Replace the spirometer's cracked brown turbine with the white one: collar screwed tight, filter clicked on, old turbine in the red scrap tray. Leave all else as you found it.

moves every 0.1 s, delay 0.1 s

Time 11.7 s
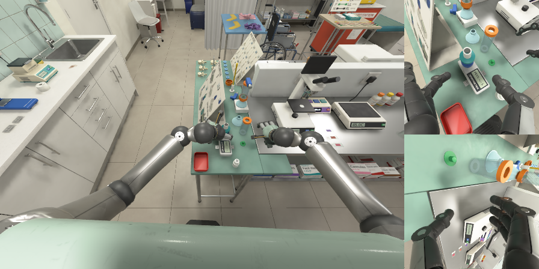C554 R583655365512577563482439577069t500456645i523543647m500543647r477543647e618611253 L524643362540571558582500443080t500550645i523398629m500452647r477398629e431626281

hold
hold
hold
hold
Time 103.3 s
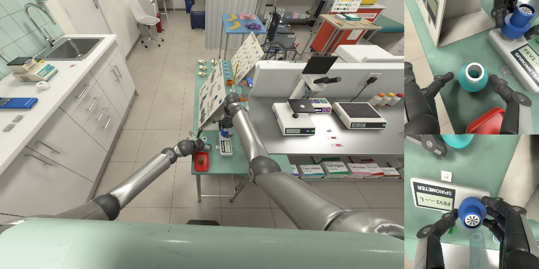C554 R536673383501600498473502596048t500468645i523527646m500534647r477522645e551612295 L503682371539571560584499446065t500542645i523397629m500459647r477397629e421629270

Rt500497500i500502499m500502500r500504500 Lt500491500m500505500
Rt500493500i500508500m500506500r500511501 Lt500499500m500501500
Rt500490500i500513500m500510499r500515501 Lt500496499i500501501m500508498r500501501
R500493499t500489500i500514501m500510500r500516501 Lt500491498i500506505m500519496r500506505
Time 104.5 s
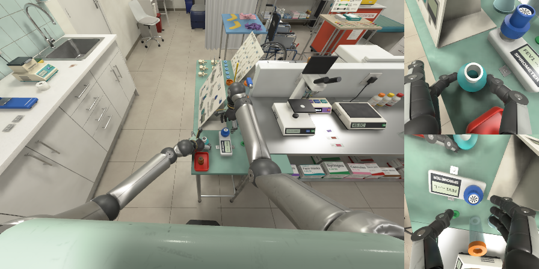C554 R539655382502600502469499595070t500456645i523543647m500544647r477543646e552614293 L503681371539571559584499446050t500535645i523411640m500468646r477411640e421629269

R538482490508488494500 L506470501500498500500i500507504r500507504
R543490488508486493500e524516480 L515465504500495500500e512498511
R544496488509485493500 L523465507500492500500e520497516
R545500488509485493500 L532470510500488500500e529495523
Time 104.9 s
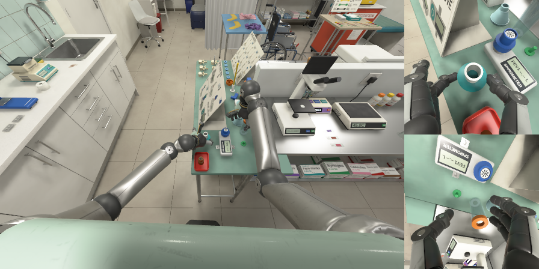C554 R552648380508599512455493589070t500456645i523543647m500543647r477543646e559620286 L505671371537570560586499448050t500535645i523417643m500468646r477417643e423629271

R545502489509486493500 L540476512500485500500e536491531
R545504489509486493500 L544480514500484501500e541485537
R545507488510485493500 L544483515500484501500e546479538
R543511488509485493500 L537490512501486500500
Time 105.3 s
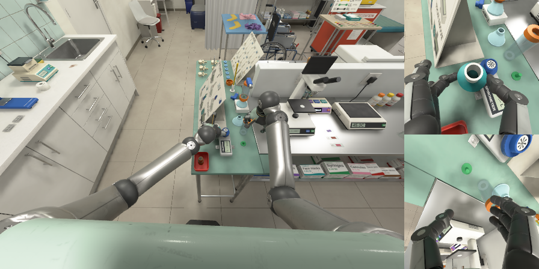C554 R574649375514594530433487573070t500456645i523543647m500543647r477543646e568627274 L522658378523571567595499468050t500535645i523419644m500468646r477419644e437625284

R541514489509486493500 L529497509501489500500
R535516490508488494500 L516505505500493500500
R528516491507491496500 L505509501500497500500
R520513493505494497500 L499507499
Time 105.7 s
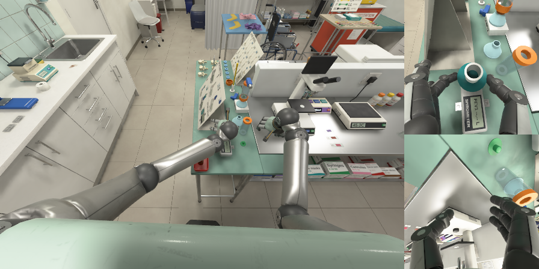C554 R591655371515588545418485555070t500456645i523543647m500543647r477543646e572632261 L534657383511571570599500484050t500535645i523419644m500468646r477419644e452618293

R512509495503496497500
R506504498 L499499499
R502501499501499500500
hold
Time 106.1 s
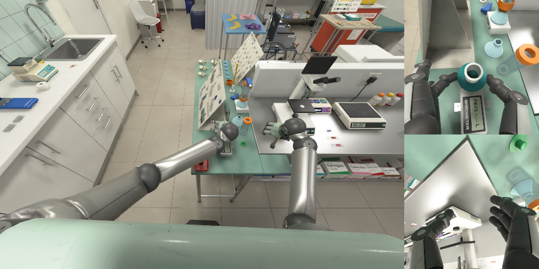C554 R598660369515585550414486549070t500456645i523543647m500543647r477543646e576633256 L534659383511571570599500485050t500535645i523419644m500468646r477419644e453618293

R498498499500500500500
hold
R499498499
hold
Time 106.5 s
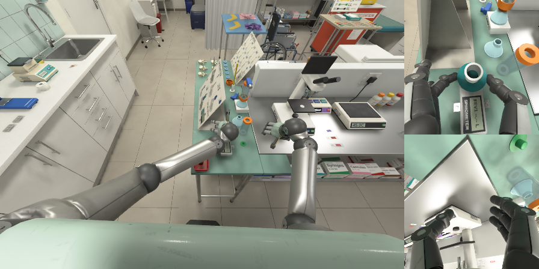C554 R598660369514585550414486549070t500456645i523543647m500543647r477543646e575633256 L535660383511571570599499485050t500535645i523419644m500468646r477419644e453618292

hold
R499499500
R498499501 L498499499
hold
hold
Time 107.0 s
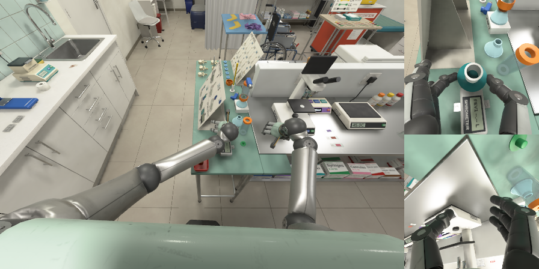C554 R598660370514585550414486549070t500456645i523543647m500543647r477543646e576633256 L534660383511571570599500485050t500535645i523419644m500468646r477419644e453618292

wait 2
L500499499
L500500499
L500502499
L499504499
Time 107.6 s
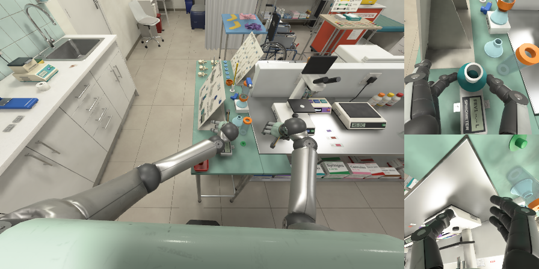C554 R598660370514585550414486549070t500456645i523543647m500543647r477543646e576633256 L535660383511571570599500485050t500535645i523419644m500468646r477419644e453618292

L499504499
L499504499
L499504498
L499504498
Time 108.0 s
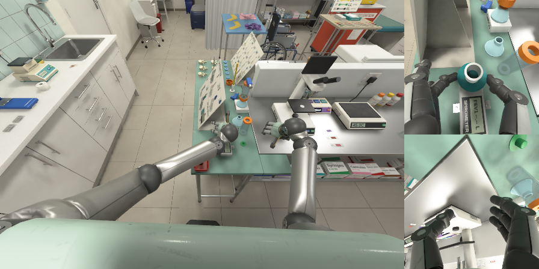C554 R598660370514585550414486549070t500456645i523543647m500543647r477543646e576633256 L535662383511571570599499485050t500535645i523419644m500468646r477419644e454619292

L499504499
L499504499
L498504499
L498503499
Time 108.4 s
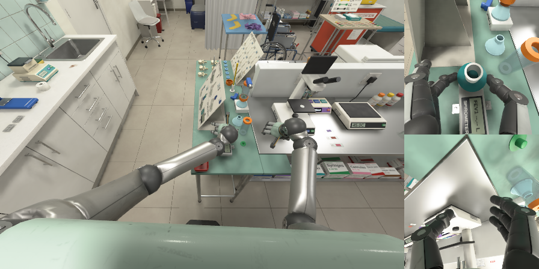C554 R598660370514585550414486549070t500456645i523543647m500543647r477543646e576633256 L535664383511571570599499485050t500535645i523419644m500468646r477419644e454619291

L499499499
hold
hold
hold
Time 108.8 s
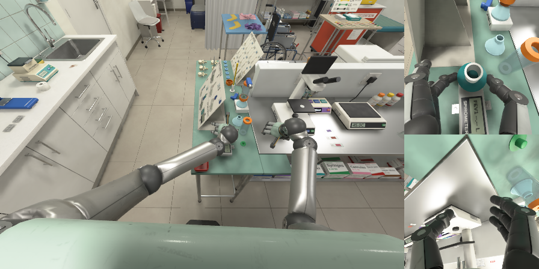C554 R598660370514585550414486549070t500456645i523543647m500543647r477543646e576633257 L535664383511571570599499485050t500535645i523419644m500468646r477419644e454619292

hold
L498499499
Lt500482496i500501500m500527492r500501500
L498500499t500473492m500540484
Lt500469490m500545480
L499501499t500468489i500501500m500545479r500501500
L499502499
L499504499i500501501r500501501
L498506499
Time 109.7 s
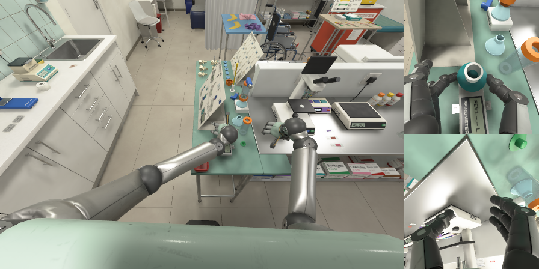C554 R598660370514585550414486549070t500456645i523543647m500543647r477543646e576633257 L535664383511570570599499485049t500535644i523421645m500469646r477421645e454619292

L498509499
L498511499
L498513499
L498514499
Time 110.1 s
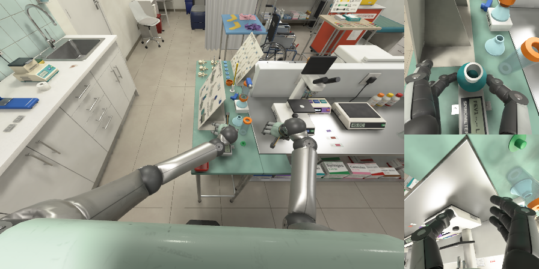C554 R598660370514585550414485549070t500456645i523543647m500543647r477543646e576633257 L535665384511570571599499485048t500534644i523422645m500468646r477422645e455619292

hold
hold
L497510499
L497506499
L497502499
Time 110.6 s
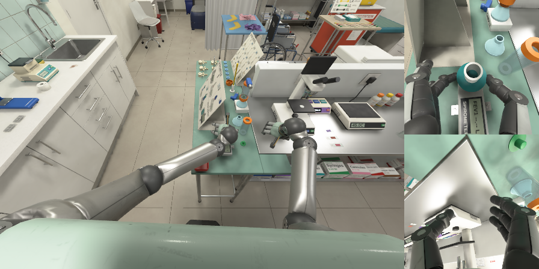C554 R598660371514585550414486549070t500456645i523543647m500543647r477543646e576633258 L535665384512570571599499485048t500534644i523422645m500468646r477422645e455619292

L497499499
L498498498
L498497498
hold
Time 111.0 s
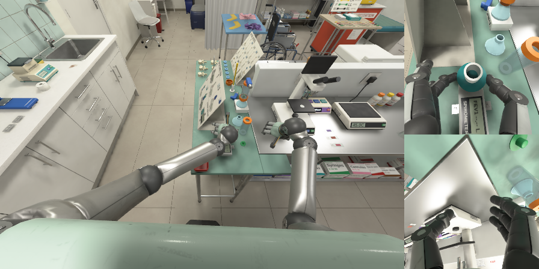C554 R598660370514585550414486549070t500456645i523543647m500543647r477543646e575633257 L535664383511571570599500485048t500534644i523422645m500468646r477422645e454619291

hold
L498498499500499500500t500481495m500530491
L498499499500498500500t500497499m500505499
Lt500501500m500499500
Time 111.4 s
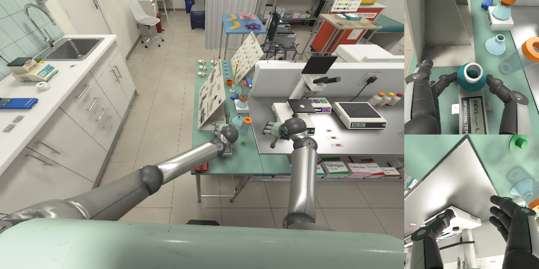C554 R598660370514585550414486549070t500456645i523543647m500543647r477543646e575633256 L535664383510571570599500486049t500535644i523422645m500468646r477422645e455619291

hold
Lm500499500
Lt500499500
Lt500503500m500496500
L499499499t500507500i500489494m500492500r500489494
L499495496t500512500i500486492m500489500r500486492
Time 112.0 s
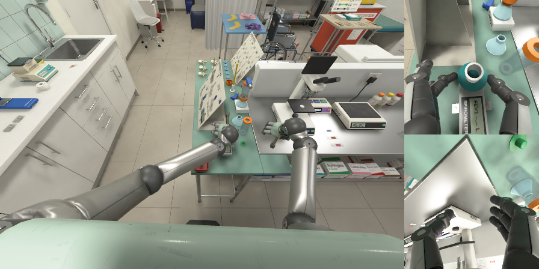C554 R598660370514585550414486549070t500456645i523543647m500543647r477543646e576633256 L535665383510571570599500487055t500538644i523422645m500466646r477422645e455619291

L498491491t500513500i500486492m500488500r500486492
L497485485i500488491m500490500r500488491
L496481480t500505500i500490492r500490493
L496476476i500496496r500496496
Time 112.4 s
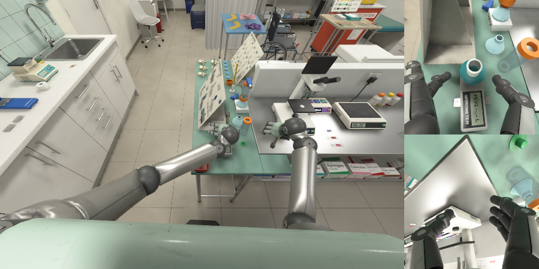C554 R598660370514585550414486549070t500456645i523543647m500543647r477543646e576633256 L534660378510571570599500487081t500551644i523405635m500452646r477405635e452619291

L496472472
L495469470r500496497
L495470471
L495476475i500495496r500496497
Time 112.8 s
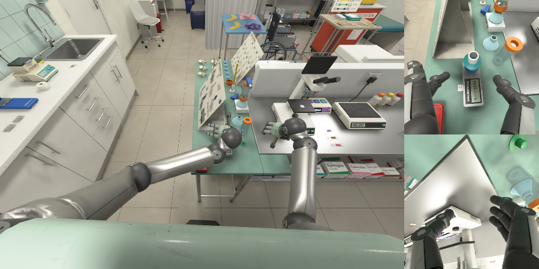C554 R598660370514585550414486549070t500456645i523543647m500543647r477543646e576633257 L533650368510570570599500487084t500551645i523405636m500450646r477405635e445618294

L496480480r500496497
L498485486r500496496
L498490491i500496497
L498495494i500496496r500496496
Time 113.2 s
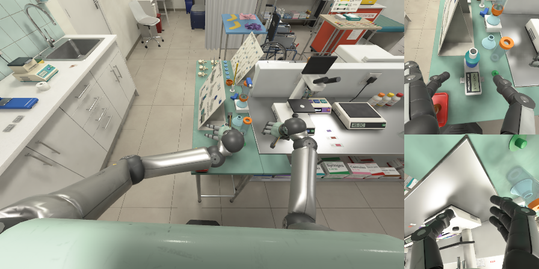C554 R598660370514585550414486549070t500456645i523543647m500543647r477543646e576633257 L531641359510570570599500487084t500552645i523402633m500450646r477401632e442614299

Li500496496r500496496
Lr500496496
hold
hold
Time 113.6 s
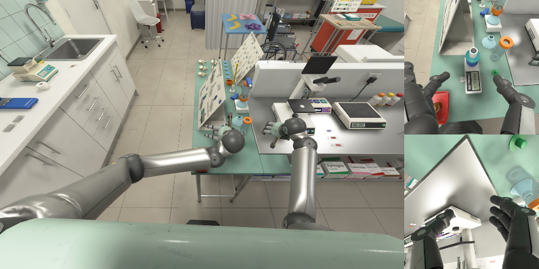C554 R598660370514585550414486549070t500456645i523543647m500543647r477543646e576633257 L531640358509570570599500487084t500552645i523398629m500450646r477401633e441613299

hold
Lr500496496
hold
hold
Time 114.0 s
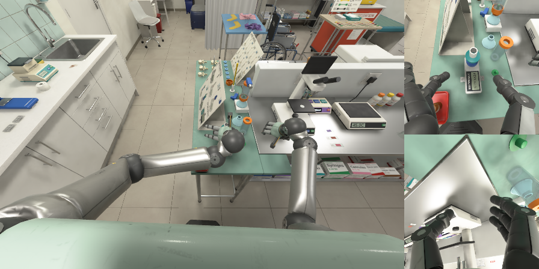C554 R598660370514585550414486549070t500456645i523543647m500543647r477543646e576633257 L531640358509571570599500487084t500552645i523398629m500450646r477402633e441613299

Lr500496496
hold
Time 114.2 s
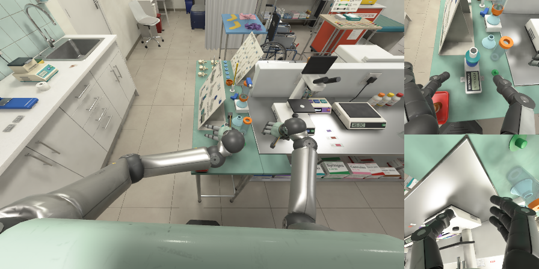C554 R598660370514585550414486549070t500456645i523543647m500543647r477543646e576633257 L531640358509571570599500487084t500552645i523398629m500450646r477402633e441614299

hold
hold
Lr500496496
hold
hold
hold
Lr500496496
hold
hold
hold
Lr500496496
hold
hold
hold
Lr500496497
hold
hold
Lr500496496
hold
Lr500496497
Lr500498498
Lr500496497
hold
Lr500499499
hold
Lr500499499
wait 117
done
